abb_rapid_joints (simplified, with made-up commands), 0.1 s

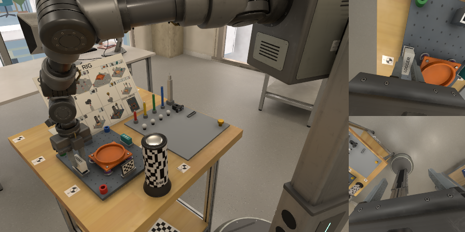R joints 134 35 -89 141 -76 42 -158, 330 -201 489, 0 0 -100, 0 -100 0, 110. L joints 66 89 -117 80 -39 7 -66, 235 715 63, 0 0 -100, 48 -88 0, 21. Torso joints 945. Base. Camera -428 604 601, 80 -28 -53, -34 -94 -1
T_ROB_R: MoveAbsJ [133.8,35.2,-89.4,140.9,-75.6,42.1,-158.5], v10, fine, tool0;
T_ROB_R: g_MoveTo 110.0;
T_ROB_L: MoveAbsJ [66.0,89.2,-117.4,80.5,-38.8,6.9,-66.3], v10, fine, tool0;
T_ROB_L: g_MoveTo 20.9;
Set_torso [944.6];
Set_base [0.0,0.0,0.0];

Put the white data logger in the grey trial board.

T_ROB_L: MoveAbsJ [65.4,88.6,-117.8,80.0,-37.8,7.2,-66.0], v30, fine, tool0;
T_ROB_L: g_MoveTo 0.0;
